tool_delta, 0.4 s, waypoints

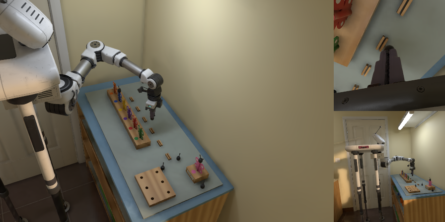R 17 1004 1111, 1 100 0, 32 0 95, 3. Base. Camera 1117, 6 66 75, 100 -9 0

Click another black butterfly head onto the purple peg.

R581498453501501554497
